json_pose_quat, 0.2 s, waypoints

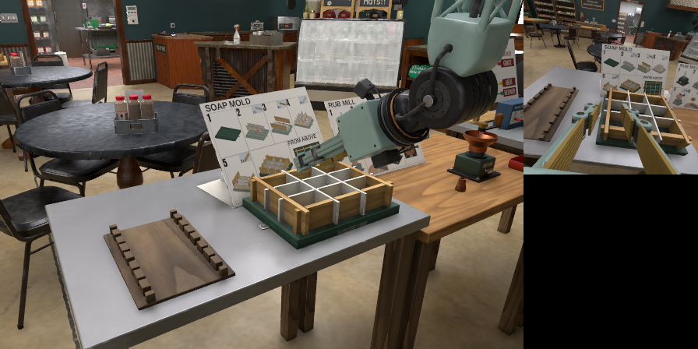R 730 -199 215, 83 0 -55, 1 -100 0, 50. Base. Camera 117 307 510, 79 -48 -38, -52 -85 1
{"arm": {"position": [0.730, -0.199, 0.215], "rotation": [0.000, -0.881, -0.003, -0.472], "gripper": 0.050}, "base": [0.000, 0.000, 0.000]}

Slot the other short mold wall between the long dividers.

{"done": true}
